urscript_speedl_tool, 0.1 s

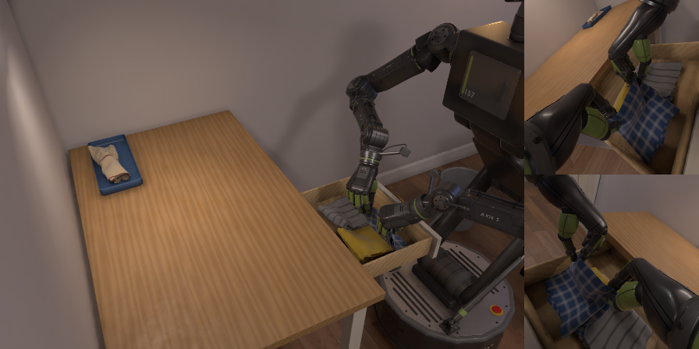R 291 893 985, 14 97 -18, -63 -5 -77, 0, tips 14 35 125, 19 50 125, 4 50 125, -13 47 121, -28 49 109. L 331 891 896, -1 98 20, 97 5 -22, 1, tips 15 -29 124, 21 -45 124, 4 -45 125, -13 -47 122, -28 -49 109. Base. Camera 1672, -2 60 80, 100 4 0

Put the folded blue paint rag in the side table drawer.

speedl(in_tool([-0.028, 0.040, 0.034, -0.02, -0.02, -0.08]), a=5) # right
rq_move(255) # right
set_thumb([0.000, 0.000, 0.000]) # right
set_index([0.000, 0.000, 0.000]) # right
set_middle([0.000, 0.000, 0.000]) # right
set_ring([0.000, 0.000, 0.000]) # right
set_little([0.000, 0.000, 0.000]) # right
speedl(in_tool([-0.035, -0.037, 0.039, 0.00, 0.00, 0.00]), a=5) # left
rq_move(255) # left
set_thumb([0.000, 0.000, 0.000]) # left
set_index([0.000, 0.000, 0.000]) # left
set_middle([0.000, 0.000, 0.000]) # left
set_ring([0.000, 0.000, 0.000]) # left
set_little([0.000, 0.000, 0.000]) # left
set_base([0.000, 0.000, 0.00])
